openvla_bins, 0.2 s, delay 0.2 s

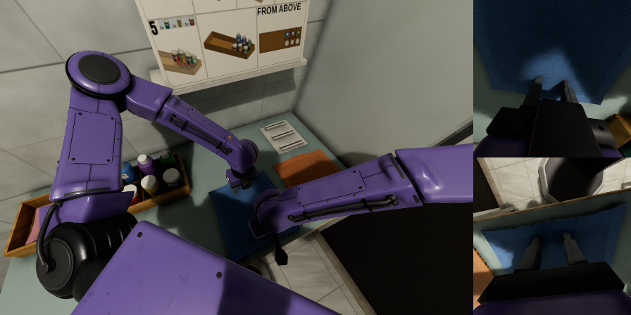R 84 240 535, 0 59 81, -92 33 -23, 44. L 16 114 627, 0 59 81, -91 33 -24, 39. Base. Head 22 54. Camera 1390, 0 -59 -81

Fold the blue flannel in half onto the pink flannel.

128 128 128 128 128 128 104 128 128 128 128 128 128 98 128 128 128 128 128
